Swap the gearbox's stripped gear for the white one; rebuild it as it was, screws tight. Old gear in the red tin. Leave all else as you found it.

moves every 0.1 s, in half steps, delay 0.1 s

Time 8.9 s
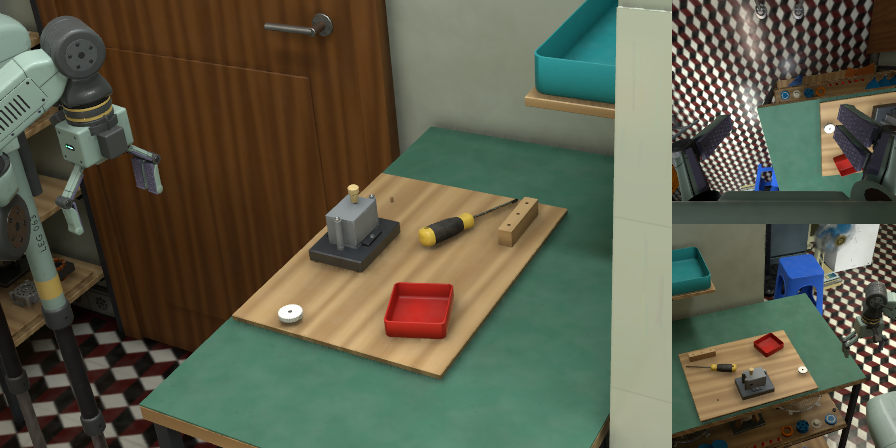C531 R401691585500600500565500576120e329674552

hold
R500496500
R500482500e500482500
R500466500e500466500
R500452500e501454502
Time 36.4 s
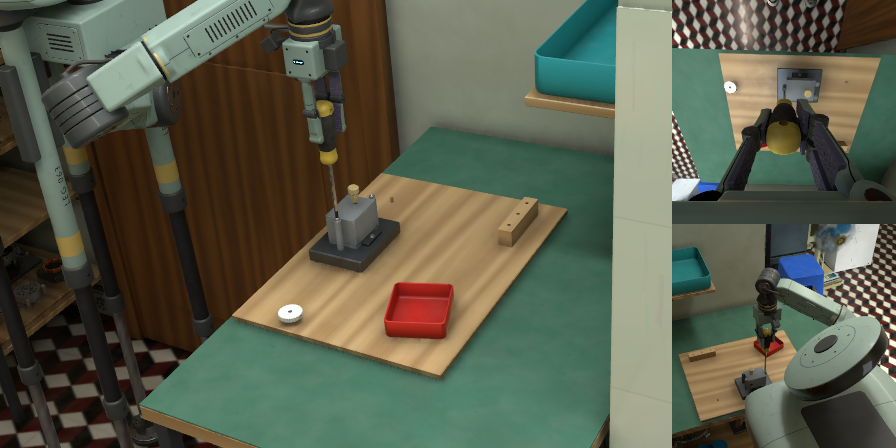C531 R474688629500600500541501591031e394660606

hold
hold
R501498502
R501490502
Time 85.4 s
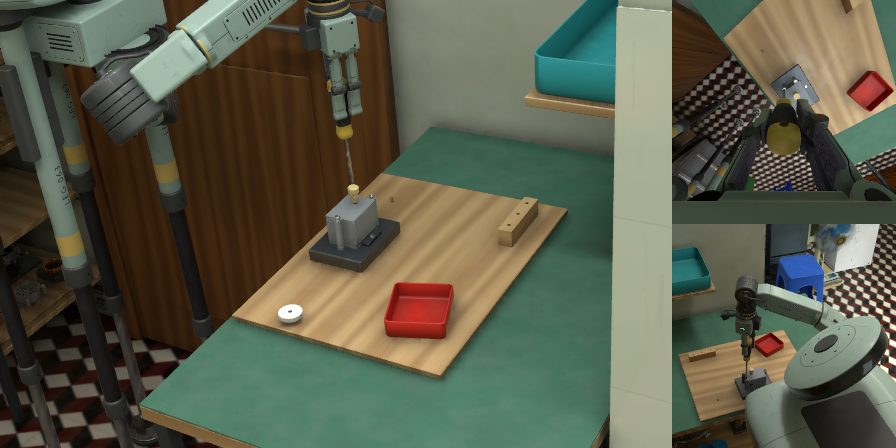C531 R481688648501600500551500414031e408661607

R501506502498376501500e502504499
R504508500499374503500e503500501
R503508496501378502500e500500500
R503508498501376502500e496498500
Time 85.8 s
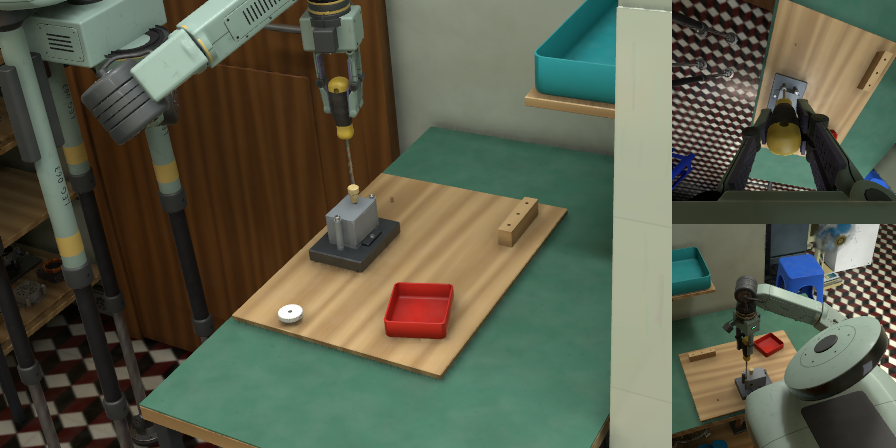C531 R481688648500600499599500485031e408660608

R502508499500376500500e499504498
R502508499500374500500e500502500
R502508499500374500500e499502498
R502508499500376500500e503508498
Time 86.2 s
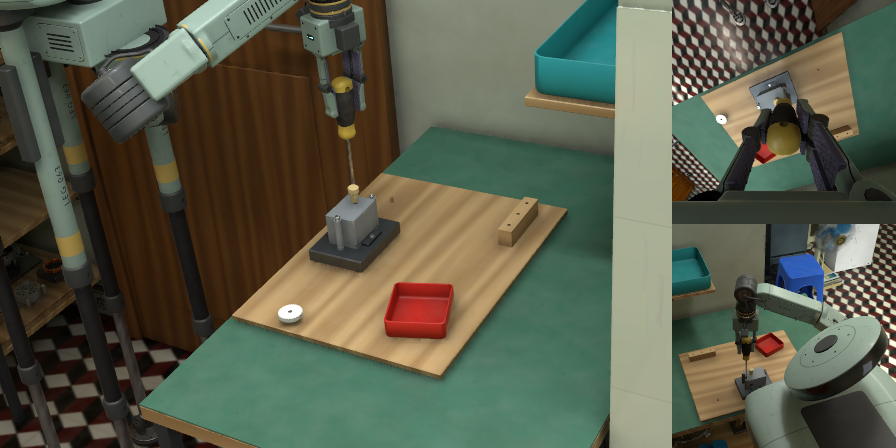C531 R481688648500600500574500568031e408660608

R503508501500384500500e502504499
R502508499500424500500
R500508500500472500500
hold
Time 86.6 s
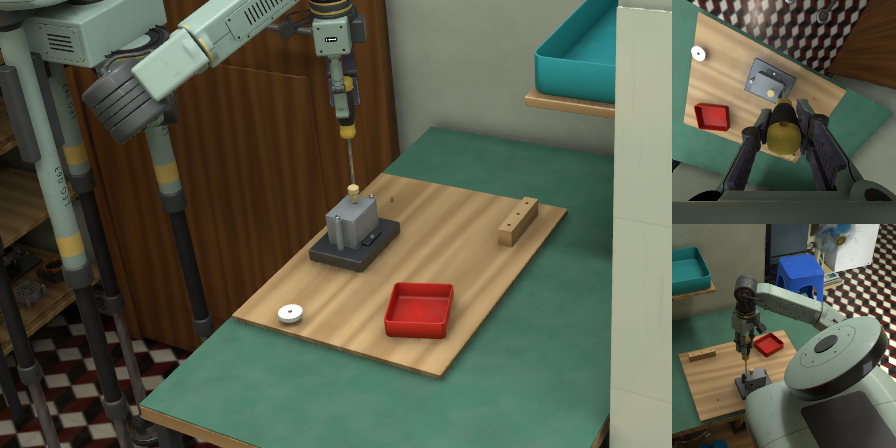C531 R482688648500600500507500600031e408661608

hold
R502498499
R502488499
R500486500
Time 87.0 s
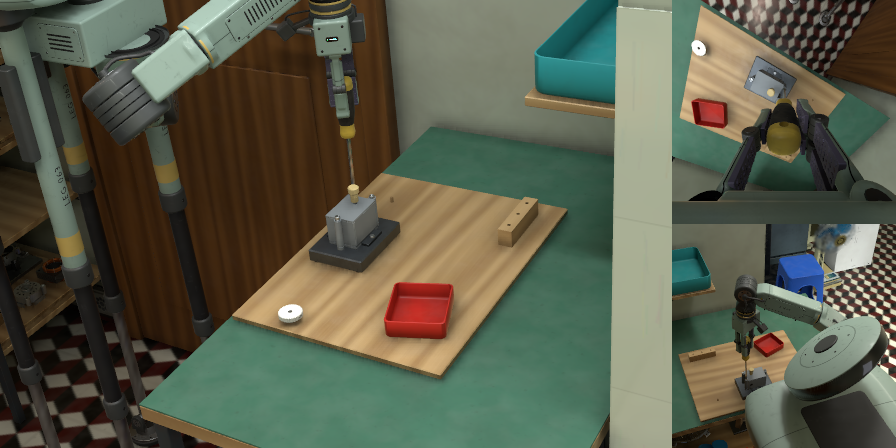C531 R482688648500600500504500600031e408661607

R500490500500508500500e496486505
R500496500500550500500e482466512
R500498500500594500500
R499498498500620500500
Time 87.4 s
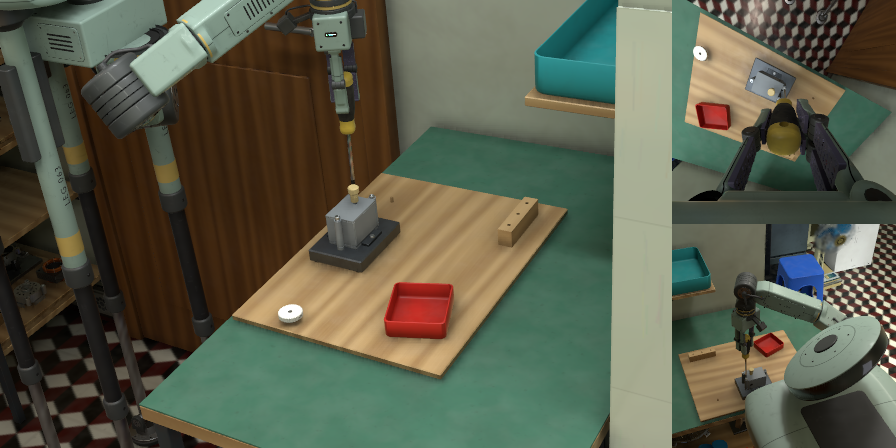C531 R482686648500600500518500598031e407657609

R500500500500624500500e476466515
R500500500500624500500e493492504
R498500501499626498500e501506497
R497498502499622498500e497502499
